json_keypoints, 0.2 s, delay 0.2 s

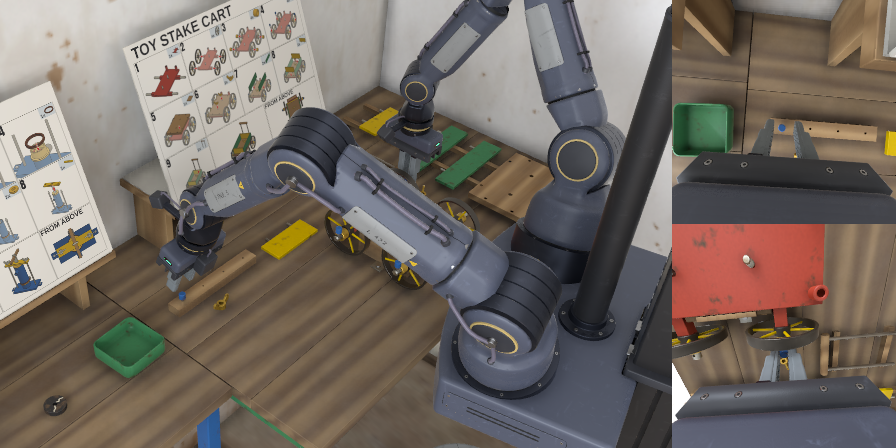R 407 -300 885, 1 -1 -100, 98 -22 1, 11. L 637 169 870, 34 -7 -94, -21 -98 0, 28. Base. Camera -79 1102 1967, 32 -70 -64, -89 -46 6
{"right": {"points": [406.6, -298.9, 1005.2, 392.3, -296.4, 885.1, 422.4, -303.1, 885.3]}, "left": {"points": [596.1, 178.0, 982.7, 631.6, 146.0, 870.1, 641.4, 192.8, 870.0]}, "base": [0.0, 0.0, 0.000]}

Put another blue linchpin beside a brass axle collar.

{"right": {"points": [406.6, -298.6, 1004.5, 397.6, -297.2, 884.4, 417.1, -301.5, 884.5]}, "left": {"points": [595.9, 177.9, 980.9, 631.3, 145.8, 868.3, 641.2, 192.7, 868.2]}}
